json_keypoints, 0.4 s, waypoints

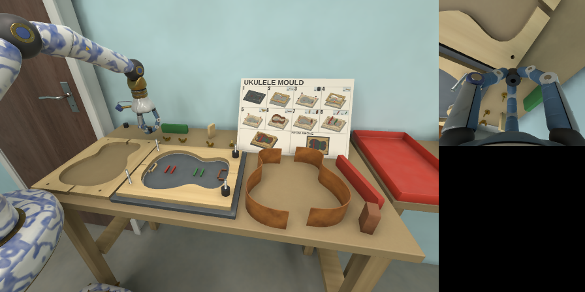R 607 -126 79, 2 1 -100, 100 0 2, 19, tips 0 -16 146, 16 10 146, -16 9 146. Base. Camera -118 -612 463, 84 20 -51, 21 -98 -4
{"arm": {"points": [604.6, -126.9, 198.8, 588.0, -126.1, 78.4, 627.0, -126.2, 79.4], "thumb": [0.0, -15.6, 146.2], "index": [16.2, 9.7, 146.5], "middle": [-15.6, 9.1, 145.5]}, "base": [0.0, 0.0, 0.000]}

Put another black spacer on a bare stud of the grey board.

{"arm": {"points": [531.6, -192.7, 228.9, 521.4, -192.9, 108.7, 545.9, -192.8, 109.1], "thumb": [0.0, -3.7, 140.6], "index": [-0.4, -1.1, 137.0], "middle": [-2.1, 2.1, 138.6]}, "base": [0.0, 0.4, 0.000]}
